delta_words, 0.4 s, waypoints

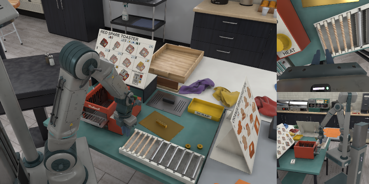R -60 822 812, 1 100 2, 74 0 -68, 18. Base. Camera 913, 0 58 82, 100 0 0

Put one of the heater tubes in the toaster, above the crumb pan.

R right 42 down 34 near 3 tipnear 1 ccw 13 tipleft 1 B500500500
